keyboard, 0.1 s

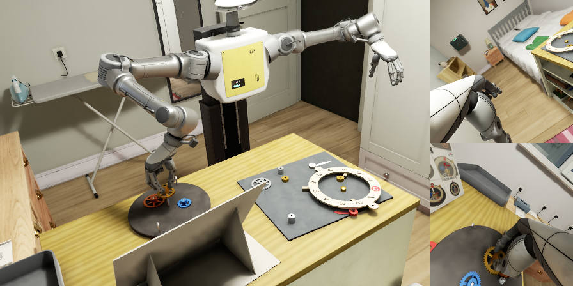R -242 661 955, 1 100 0, -91 1 -41, 12, tips 16 33 134, 26 59 135, 7 63 136, -11 46 60. L 635 551 1430, 0 100 0, -49 0 87, 104, tips 9 10 133, 25 -112 135, 7 -113 135, -11 -113 131. Base. Camera 762, -5 48 88, 99 11 0

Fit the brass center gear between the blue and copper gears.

R> d1 f3 x12
